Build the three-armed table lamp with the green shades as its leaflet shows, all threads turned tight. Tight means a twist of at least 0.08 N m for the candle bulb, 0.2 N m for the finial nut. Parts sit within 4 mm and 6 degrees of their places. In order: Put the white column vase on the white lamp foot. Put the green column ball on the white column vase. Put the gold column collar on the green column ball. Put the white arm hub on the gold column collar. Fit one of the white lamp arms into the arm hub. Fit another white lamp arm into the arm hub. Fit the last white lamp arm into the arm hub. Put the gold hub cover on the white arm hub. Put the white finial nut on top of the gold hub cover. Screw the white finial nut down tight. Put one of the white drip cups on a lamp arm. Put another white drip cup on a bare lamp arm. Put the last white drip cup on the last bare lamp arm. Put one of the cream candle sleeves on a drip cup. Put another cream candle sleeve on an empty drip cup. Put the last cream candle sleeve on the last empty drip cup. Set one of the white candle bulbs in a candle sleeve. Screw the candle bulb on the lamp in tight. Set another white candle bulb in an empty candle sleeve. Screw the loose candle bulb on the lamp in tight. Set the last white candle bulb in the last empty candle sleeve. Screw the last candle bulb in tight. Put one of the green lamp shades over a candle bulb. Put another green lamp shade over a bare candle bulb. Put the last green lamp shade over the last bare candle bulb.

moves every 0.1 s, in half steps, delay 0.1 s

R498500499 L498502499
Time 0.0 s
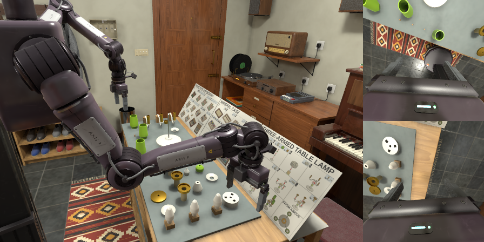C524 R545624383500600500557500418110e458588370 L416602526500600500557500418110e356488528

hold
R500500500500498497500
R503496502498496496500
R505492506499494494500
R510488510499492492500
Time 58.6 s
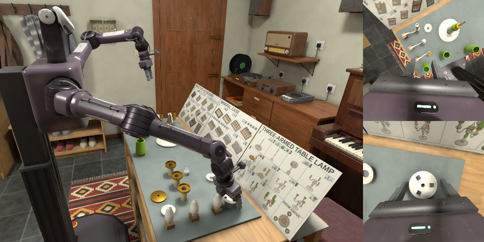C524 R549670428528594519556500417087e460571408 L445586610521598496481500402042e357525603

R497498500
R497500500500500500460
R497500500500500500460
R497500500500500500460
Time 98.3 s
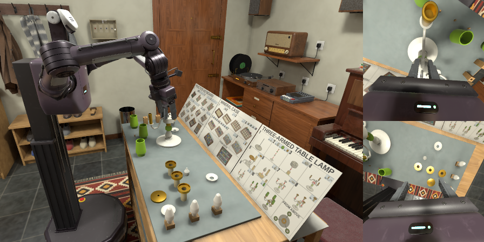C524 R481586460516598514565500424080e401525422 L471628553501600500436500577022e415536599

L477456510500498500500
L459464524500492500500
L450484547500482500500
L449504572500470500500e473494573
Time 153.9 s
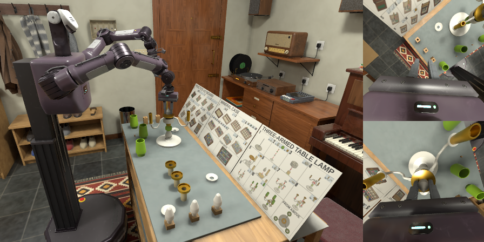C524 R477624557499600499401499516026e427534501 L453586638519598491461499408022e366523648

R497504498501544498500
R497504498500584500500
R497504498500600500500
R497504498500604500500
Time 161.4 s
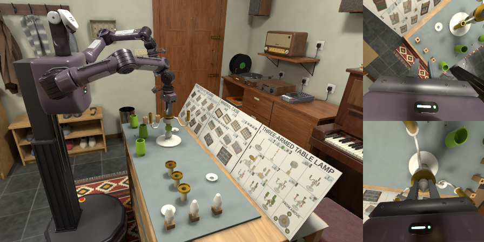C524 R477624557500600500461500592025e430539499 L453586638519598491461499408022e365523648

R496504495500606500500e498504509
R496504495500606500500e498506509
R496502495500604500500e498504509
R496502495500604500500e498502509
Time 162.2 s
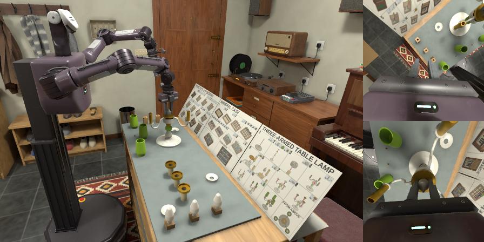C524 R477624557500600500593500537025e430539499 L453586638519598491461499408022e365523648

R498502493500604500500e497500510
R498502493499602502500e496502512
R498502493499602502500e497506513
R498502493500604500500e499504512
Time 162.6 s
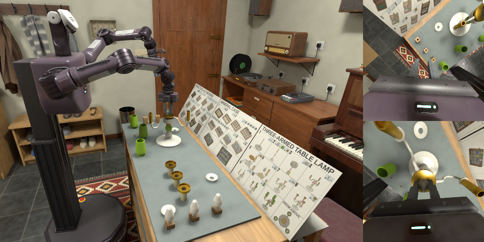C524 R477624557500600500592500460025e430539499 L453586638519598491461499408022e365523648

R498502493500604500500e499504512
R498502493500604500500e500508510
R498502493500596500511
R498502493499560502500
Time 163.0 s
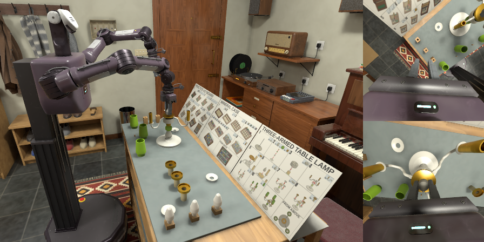C524 R477624557500600500537500407025e431541499 L453586638519598491461499408022e366523648

hold
R498502493500504500500
R495502496
hold
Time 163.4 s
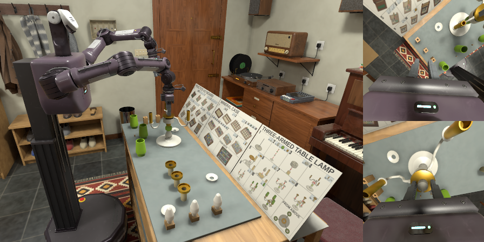C524 R477624556499600500519500402036e431542499 L454586638519598491461500408022e366523648

R496502499500492500500
R497500498500454500500
R497500498500416500500e489480511
R498500496501400498500
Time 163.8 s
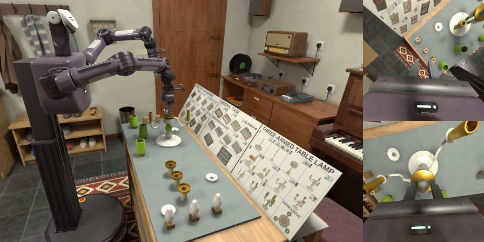C524 R477624557499600500542500409036e430539500 L453586638519598491461499408022e365523648

R496500495500398500500
R495502496500398500500
R497502498500396500500
R498502496500396500500e494494508
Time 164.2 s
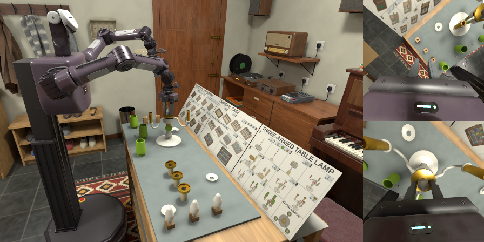C524 R477625557500600500594500466036e428535501 L453586638519598491461499408022e365523648

R497500498500398500500e498502506
R497502498502398501500e499504504
R498502496502398501500e498502506
R498502496500398500500e497502508
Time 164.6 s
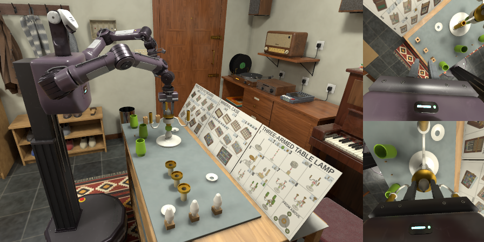C524 R477624557499600500590501543036e428535500 L453586638519598491461499408022e366523648

R497500498501396498500e498502509
R497500498501396498500e499502504
R498500496500398500500e498504509
R498500496500398500500e498504509
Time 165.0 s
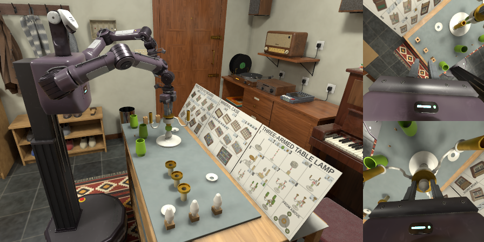C524 R477624557500600500533500594036e428534501 L453586638519598491461499408022e365523648

R495502496500398500500e499504507
R495502496500396500500
R498502496502396501500e497500508
R497500498502398501500e501508506
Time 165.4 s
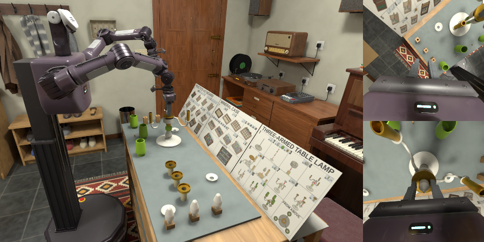C524 R477624557500600499456501590036e428534501 L454586638519598491461499408022e365523648

R498502496500398500500e499506504
R498502496500398500500e498504506
R497500498500404500500e497502508
R497500498500440500500
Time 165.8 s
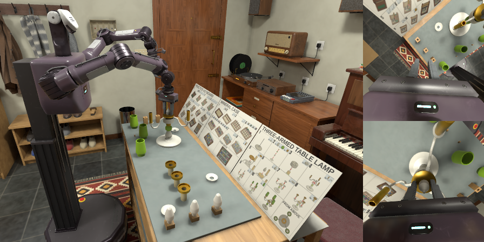C524 R477624557500600499406500533036e428534500 L453586638519598491461499408022e365523648

hold
hold
R497502498502500501464
hold
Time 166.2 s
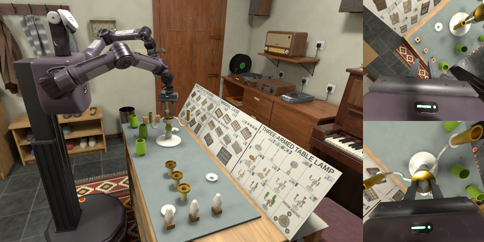C524 R477624557500600499401500516036e428534501 L453586638519598491461499408022e366523648

hold
R498500496
hold
hold
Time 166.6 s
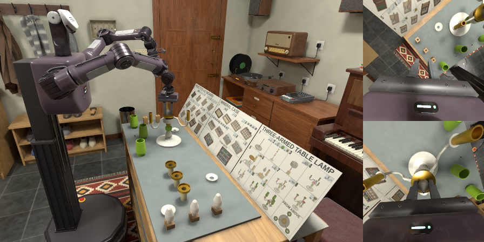C524 R477625557499600500401499516026e428534501 L453586638519598491461499408022e366523648

hold
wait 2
R498502496500508500500
R498502496500542500500
R497502498498578499500
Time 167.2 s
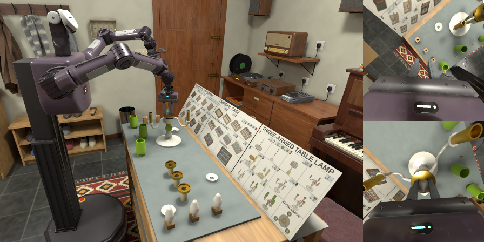C524 R477625557499600500404499529026e428535500 L453586638519598491461499408022e365523648

R498502496498596499500
R498502496501598498500
R498502496501598498500
R498502496500598500500e501510508
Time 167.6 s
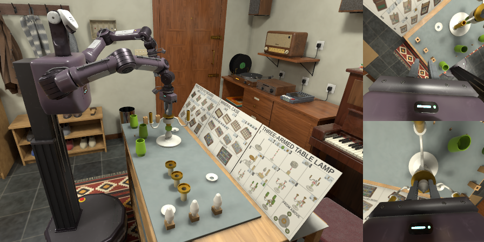C524 R477625557500600500449500586026e430540499 L453586638519598491461499408022e366523648

R498502496500598500500e497502513
R499500494498598499500e496500512
R499500494498598499500e496500512
R499500494498600499500e496500512
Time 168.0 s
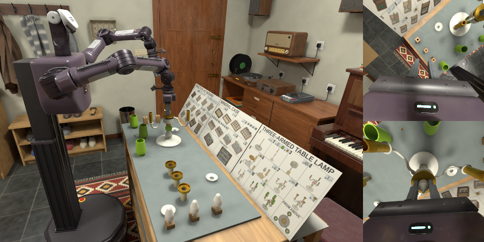C524 R477625557499600500521500598026e430540499 L453586638519598491461499408022e366523648

R499500494498600499500e496500512
R498500493500592500500e496498512
R498500493500556500500
R498500493498520499500
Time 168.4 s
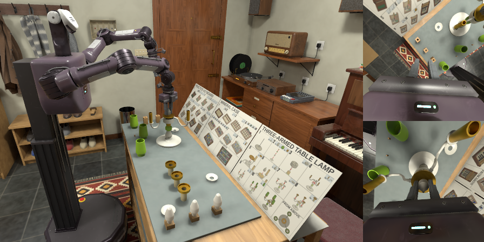C524 R477625557500600500573500568025e430540499 L453586638519598491461499408022e365523648

hold
hold
R496500495500520500500
R496500495500540500500
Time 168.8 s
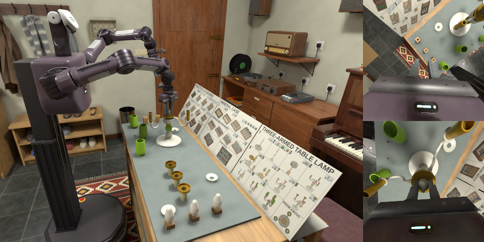C524 R477625557500600500578500562025e430540499 L453586638519598491461499408022e365523648

R496500495500546500500e496498512
R496500495500544500500
R496500495500534500500
R496500495499524502500
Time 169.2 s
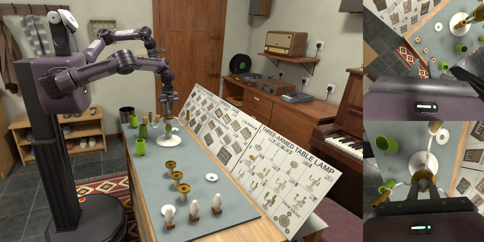C524 R477625557500600500593500536025e431540499 L453586638519598491461499408022e365523648

R496500495499518502500e495500513
R497500498501492498500
hold
hold
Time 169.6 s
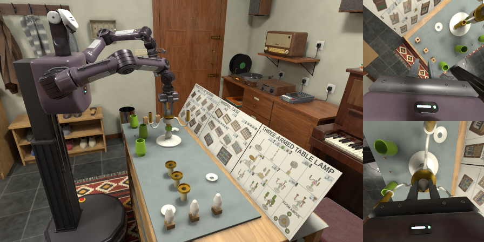C524 R477625557500600500594500535025e430539499 L453586638519598491461499408022e365523648

R497500498500498500500
hold
R497500498500502500500
R497500498500520500500
R497500498500542500500e497502508
R497500498500554500500
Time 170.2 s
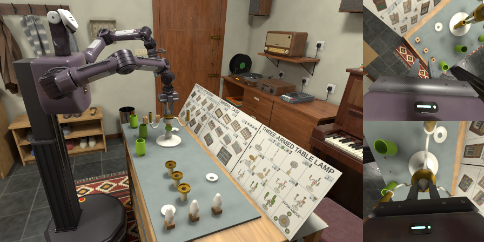C524 R477625557500600500596500526025e430540499 L453586638519598491461499408022e365523648

R497500498500558500500e497502508
R497500498500558500500
R498500496500558500500e497500508
R498500496500556500500
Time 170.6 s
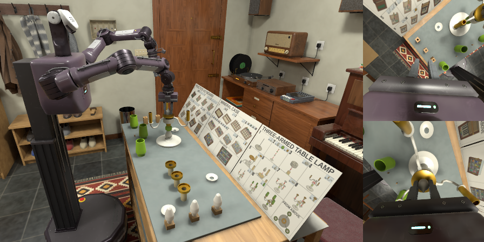C524 R477625557500600500599500485026e430540499 L453586638519598491461499408022e365523648

R498500496500556500500e498504506
R497502498503556500500e499500507
R498502496500554500512
R496502495500536500500e497500508
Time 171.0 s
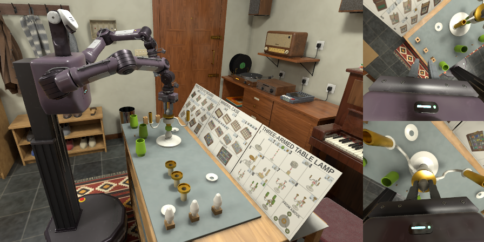C524 R477624557500600500584500446026e430540499 L453586638519598491461499408022e366523648

hold
hold
hold
hold
